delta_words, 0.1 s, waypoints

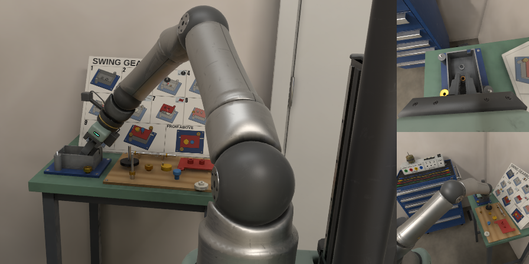R -296 474 1201, -58 81 9, 15 -1 99, 11. Base. Camera 502, 1 31 95, 100 -4 0

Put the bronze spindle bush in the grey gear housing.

R left 1 up 1 tipaway 0 close 3 B500500500
